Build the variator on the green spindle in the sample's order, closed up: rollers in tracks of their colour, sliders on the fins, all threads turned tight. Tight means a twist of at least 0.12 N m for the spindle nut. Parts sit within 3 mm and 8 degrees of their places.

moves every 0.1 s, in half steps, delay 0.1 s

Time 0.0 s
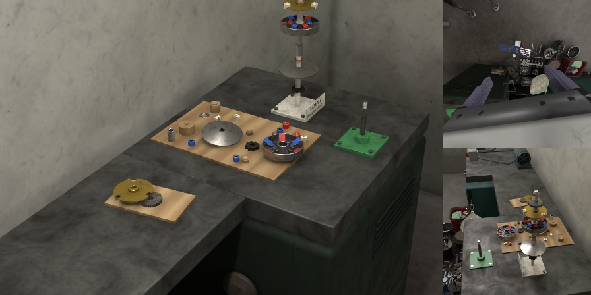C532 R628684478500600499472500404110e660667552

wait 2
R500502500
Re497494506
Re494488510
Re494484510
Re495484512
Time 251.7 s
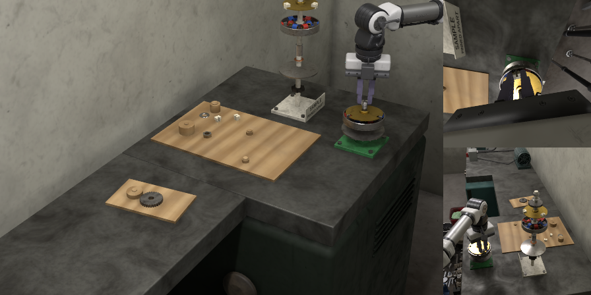C532 R583723662500600500598500482015e668673694

R503496501
R503500501
R500506500
R500510500
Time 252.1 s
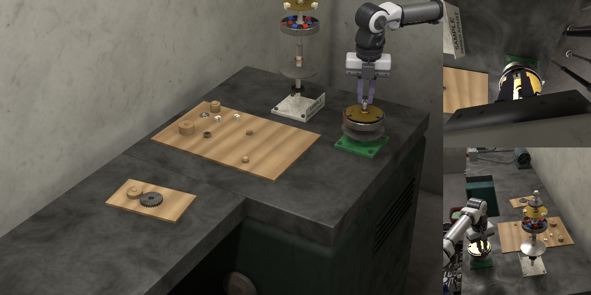C532 R584723662500600500598500482015e668673694

R500510500
R500510500
hold
hold
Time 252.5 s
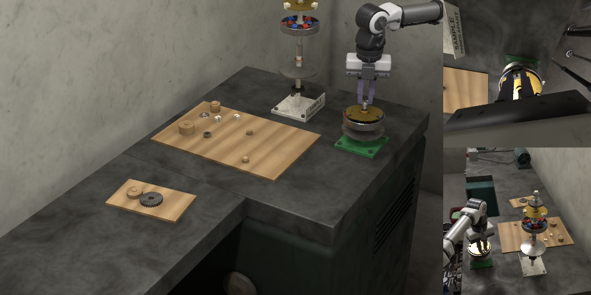C532 R584723662500600500598500482015e668673694

hold
hold
hold
hold
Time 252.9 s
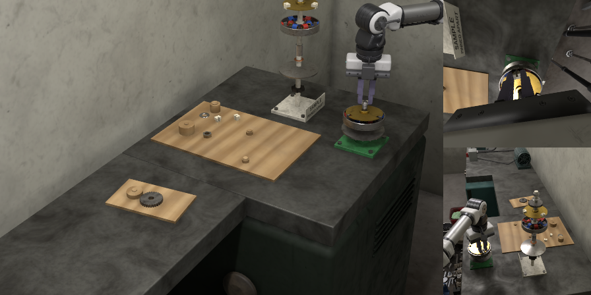C532 R584723662500600500598500482015e668673694

hold
R500506500
R500502500
R500498500
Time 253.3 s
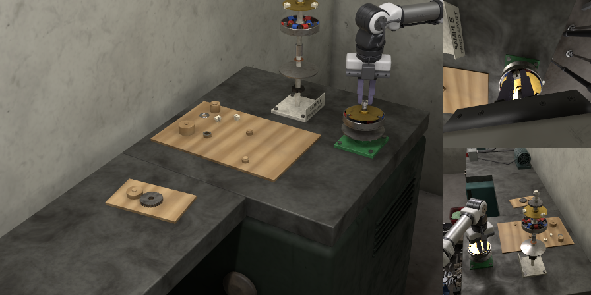C532 R584723662500600500598500482015e668673694

R501496502
R501500502
R500506500
R500510500
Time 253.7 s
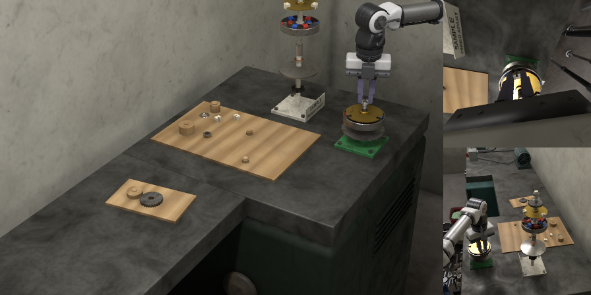C532 R584723662500600500598500482015e668673694

R500510500
hold
hold
hold
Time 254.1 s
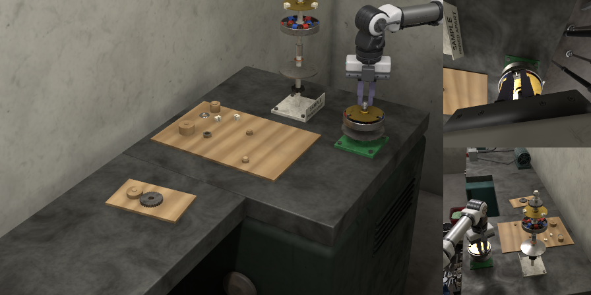C532 R584724662500600500598500482015e668674694

hold
hold
hold
R498500501500494500500
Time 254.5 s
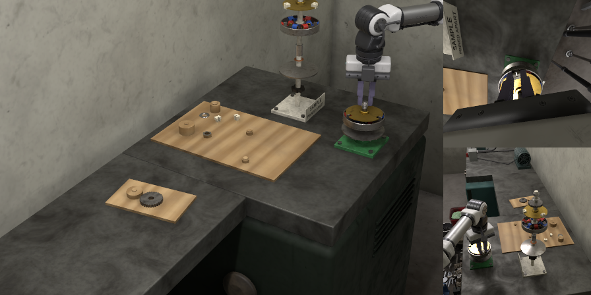C532 R584724662500600500598500482015e668674694

R496500500500490500500
R496502500500488500500
R496502500500488500500
R497500502500490500500
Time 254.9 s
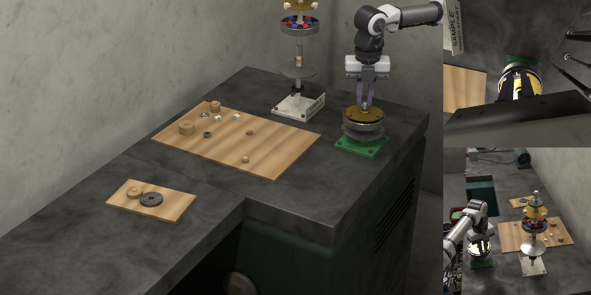C532 R583724662500600500599500488015e667674694

R498500501
R500500500501498502500
hold
hold
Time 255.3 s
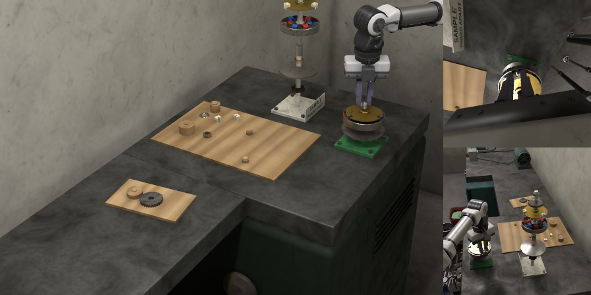C532 R583724662500600500600500493015e667675694

hold
R500502500500500500510
R500502500500500500508
hold
hold
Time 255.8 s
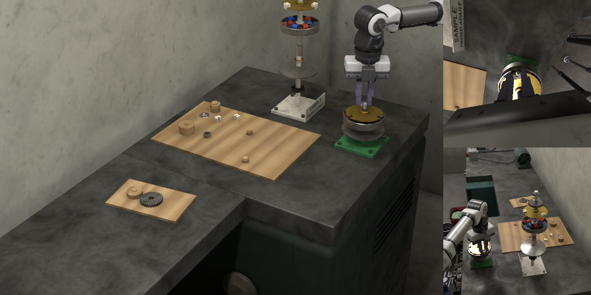C532 R583724662499600500600500493024e667675694

R497486499
R493464500502498499500e487488501
R468456498503494501506e463482504
R431466497505488504500
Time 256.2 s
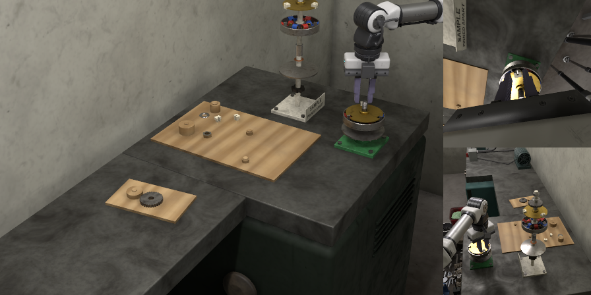C532 R582721662500600500600500494023e666673694

R404478494508482505500
R392484494508480505500
R389484493508478505500
R391486492509478507500
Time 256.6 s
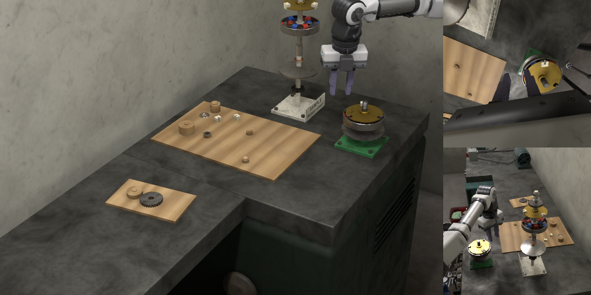C532 R567715661497600504600503504029e648668695

R390486498510480506500
R390486507510480506500
R391486516510478506500
R395486527510478506500e422500474
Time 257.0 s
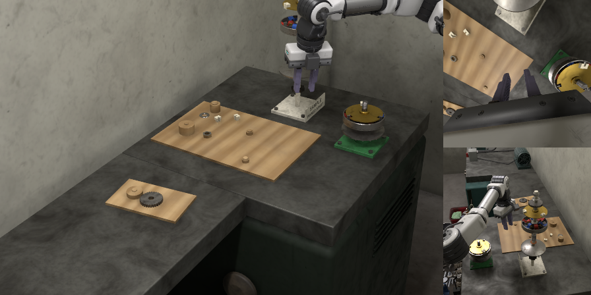C532 R543712660493599510598505520029e626665691

R398486539512478505500e431502473
R401486549512478505500e437502472
R405484559512480505500
R408486564512480505500
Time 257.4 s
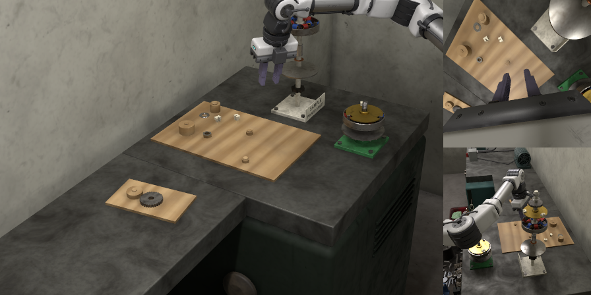C532 R520709667488598516593505536029e610665684

R409486566512480505500
R411488566511480503500
R415488564513482502500
R422488560513482502500
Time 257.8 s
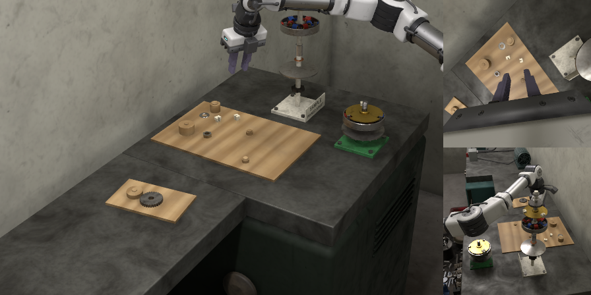C532 R498705682483596522586503552029e596665676

R438490548511486503500
R458494534506490503500
R475498521
R490500511503498501500
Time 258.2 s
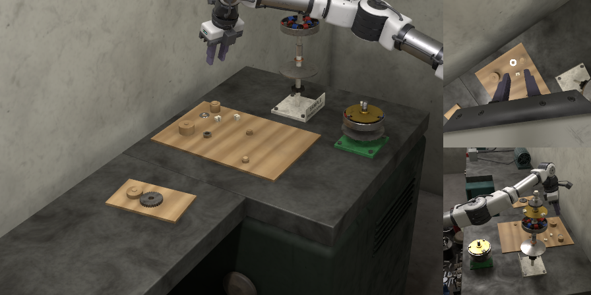C532 R484703691480594526580500561029e584666665

hold
hold
hold
B499503500
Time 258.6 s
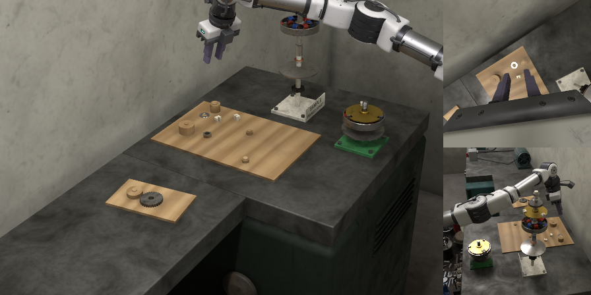C532 R483703693479594527579500561029e583666663

B495509501
B491517501
B490519501
B493514501
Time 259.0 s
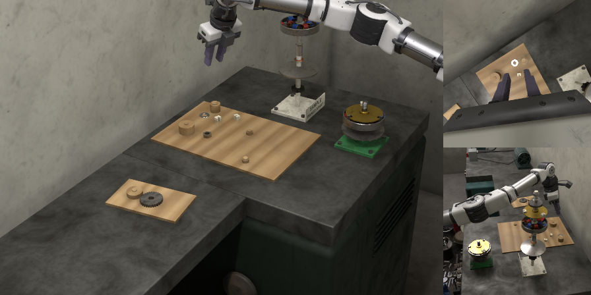C532 R484703689479594527579500562029e584666659

hold
hold
hold
hold
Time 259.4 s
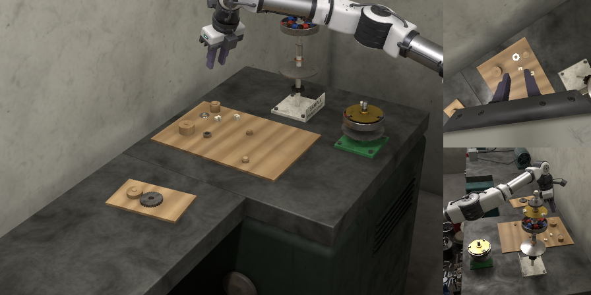C532 R485703684479594527579500562029e585666655

hold
hold
hold
B500502498
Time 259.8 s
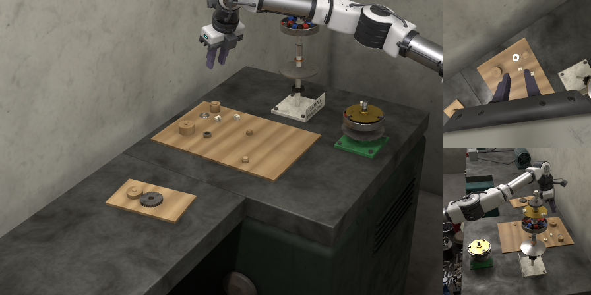C532 R485703684479594527579500562029e585666655

B500507493
B501516485
B502524477
B502531470
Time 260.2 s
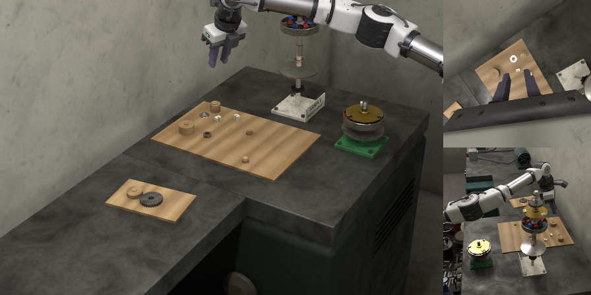C532 R487703687480594527581500559029e586666655

B503535466
B503536464
B503535465
B502532468
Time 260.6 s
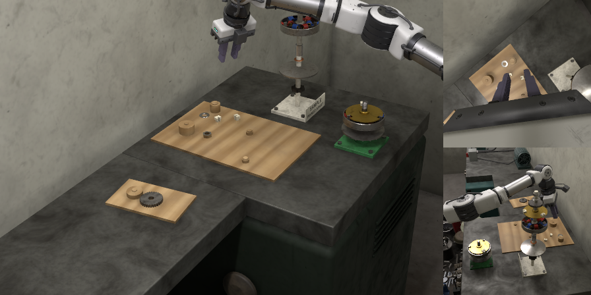C532 R494703694482594529586500552029e589666653

B502527474
B502520481
B501512488
hold
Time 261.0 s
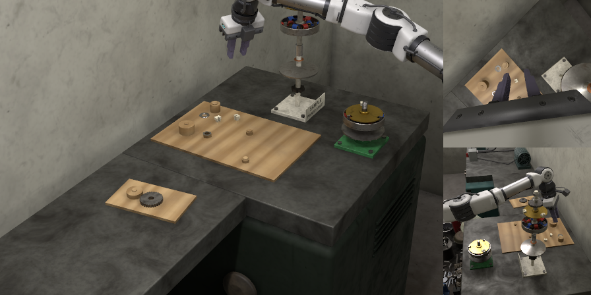C532 R500703700485594531590500544029e592666651

hold
hold
hold
hold
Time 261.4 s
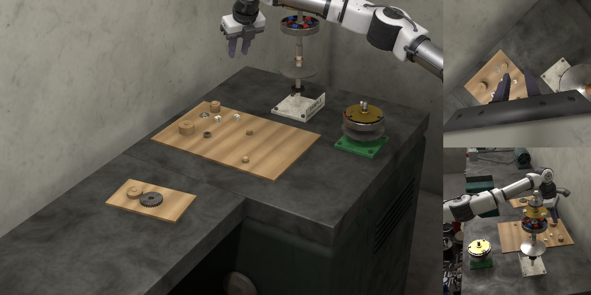C532 R501703700485594531590500544029e592666651

hold
R489522490500496500500
R479548480500492500500
R471570471500488500500
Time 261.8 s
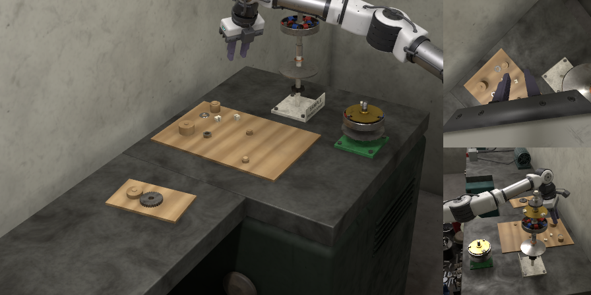C532 R499706699485594530589500546029e592667651

R465580465500486500500
R460586461500486500500
R460586461500486500500
R465578465500486500500
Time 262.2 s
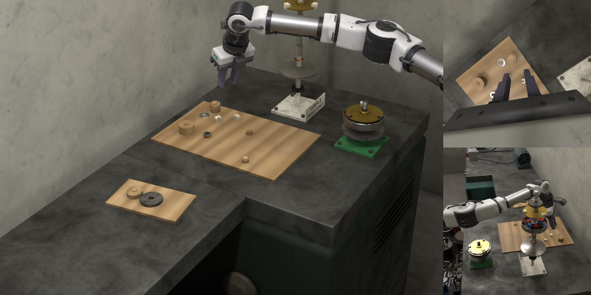C532 R491724691482594529584500554029e590675651

R470568469501488502500
R477550477499490503500
R487532487
R495512496500498500500
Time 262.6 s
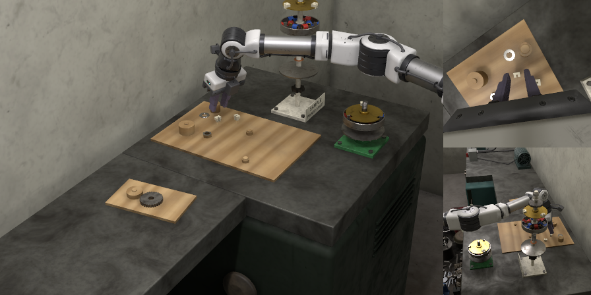C532 R485737685479594527579500561029e586682650

hold
hold
R499514498500502500500
R497526499500504500500
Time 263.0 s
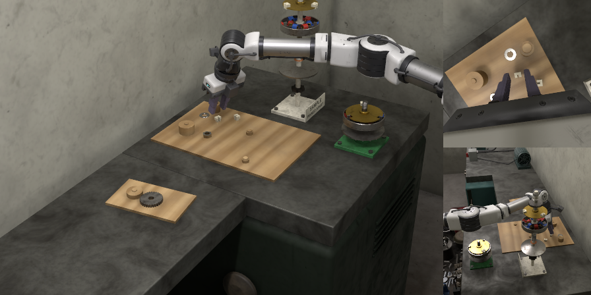C532 R485738685479594527579500562029e586683649

R497530499
R500522500
R502512499
hold
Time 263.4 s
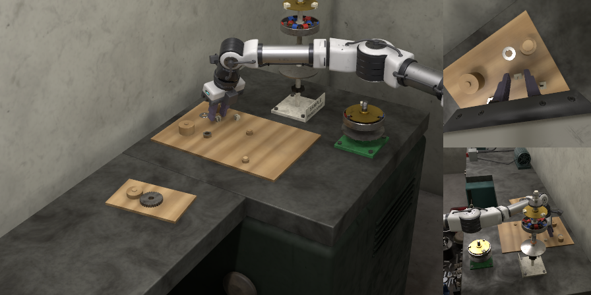C532 R485743684479594527580500560029e585686649

R500502500
R500502500500500500494
R500500500
hold
hold
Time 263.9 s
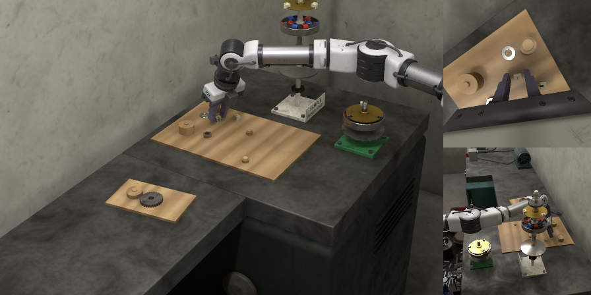C532 R485744684479594527580500560029e586686649

hold
hold
R500500500500500500494
hold
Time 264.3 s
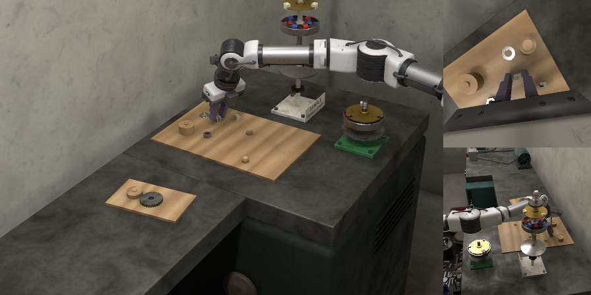C532 R485744684479594527580500560019e586686649

R500500500500500500494
hold
R500500500500500500495
hold
R500500500500500500495
R500500500500500500504
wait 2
R512478493
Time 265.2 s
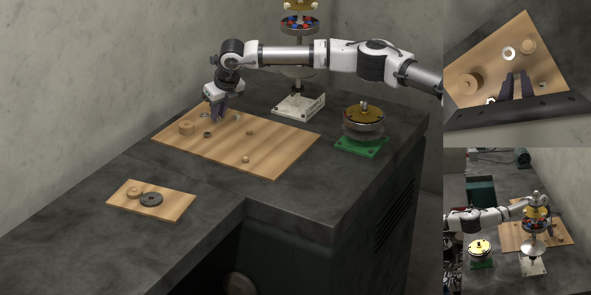C532 R485744684479594527580500560015e586686649

R529456483500498500500
R556452469500494500500
R577462457499492498500
R587468451499490498500
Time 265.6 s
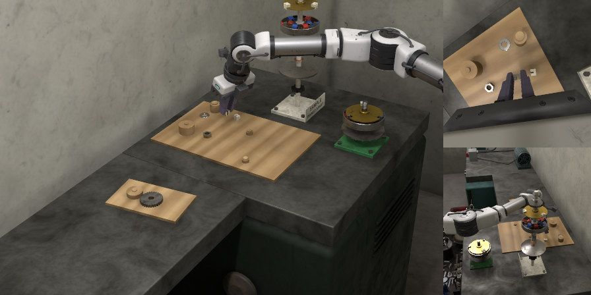C532 R491737680478594527579500562015e594681655

R590470447499490498500
R592468448499492498500
R593468450499492498500
R593470452499490498500
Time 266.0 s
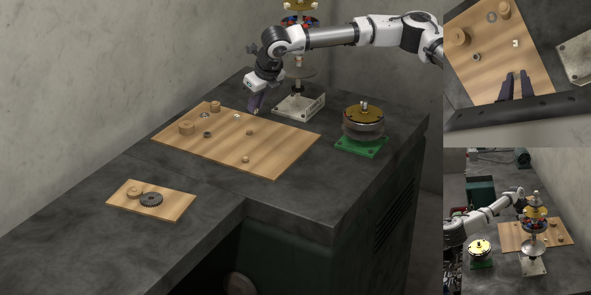C532 R513729668477594526574500567015e614675665

R594470454499490498500
R596470457499492498500e587484514
R597470459499490498500e587488509
R597470464499490498500
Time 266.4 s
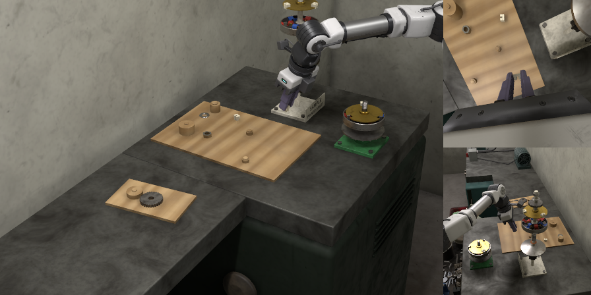C532 R534723658475594524569500572015e633670669

R598468465499492498500
R600468464500492500500
R597470464500490500500
R590472468499492498500
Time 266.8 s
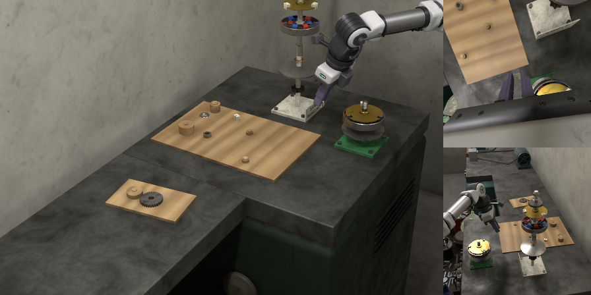C532 R555716650473594523564500577015e653667669

R579476472499492498500
R558482480
R537488488
R518494494499498498500
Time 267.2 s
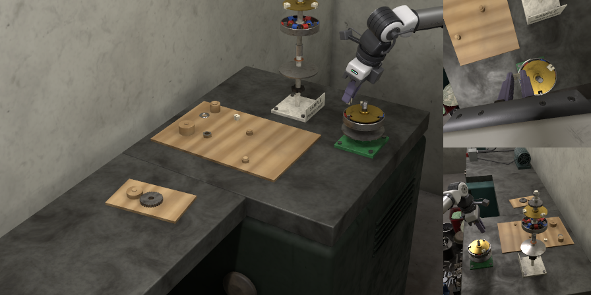C532 R570711645472594521560500580015e669666666

hold
hold
hold
hold
B496498500
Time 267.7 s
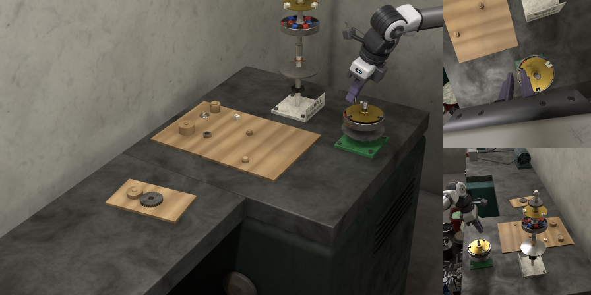C532 R571710644473594521559499580015e671666665

B484494500
B469490499
R504496500499500503500 B460487499
B461487499
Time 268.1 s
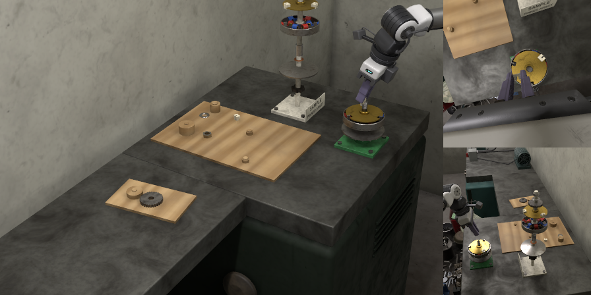C532 R581711644473594521560499580015e678666665

B472490499
B488495499
hold
hold
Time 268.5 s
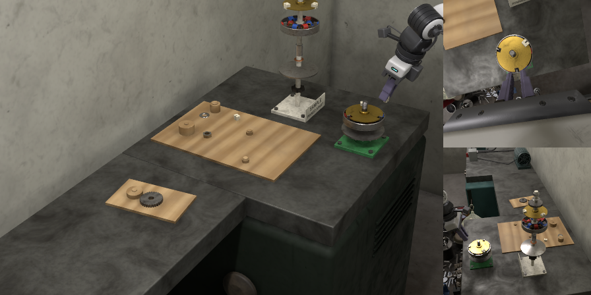C532 R592710644472594520560500580015e692666665

hold
hold
hold
hold
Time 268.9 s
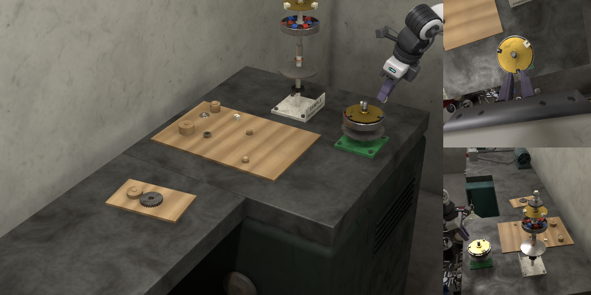C532 R591710644472594521560500580015e691666665

R500502500
R502506499
R502522499
R500536500
